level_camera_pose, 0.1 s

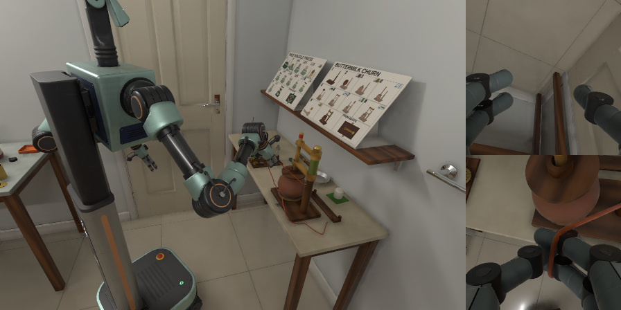R 185 522 887, 42 81 42, 51 17 -84, 0, tips 0 4 141, 12 0 144, -12 -3 144. L -447 697 1124, 29 93 24, -64 1 77, 54, tips 0 36 146, 12 -35 146, -12 -35 147. Base. Camera 758, 1 48 88, 100 -3 0
R546631472542581542551517416000t500500500i500500500m500500500 L388674531529593524436501577054t500500500i500500500m500500500 B500500500

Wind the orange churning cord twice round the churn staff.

R545624483542581541549518415000t500523482i500482489m500481488 L388674531529593523436501577054
